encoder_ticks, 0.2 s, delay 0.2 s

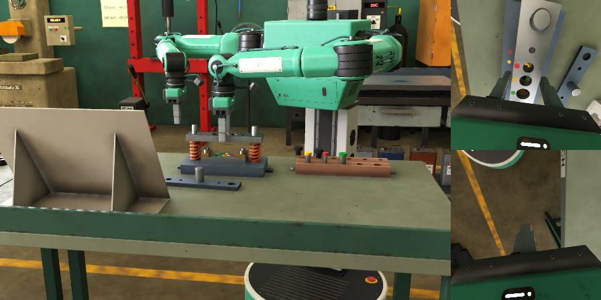R joints 98 91 -104 137 -95 86 -67, 355 -399 91, 0 1 -100, 92 40 0, 0. L joints 92 7 -94 94 91 -86 19, 519 -87 109, 1 0 -100, 92 39 1, 56. Torso joints 632. Base. Camera 1749 728 474, -80 -53 -27, -55 84 -2
3158,3087,866,3610,970,3021,1284,0,3095,2132,976,3113,3084,1072,2267,56,632,0,0,2048

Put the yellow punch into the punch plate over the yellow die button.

3158,3087,867,3611,970,3022,1285,0,3120,2162,1001,3154,3109,1045,2277,56,632,0,0,2048
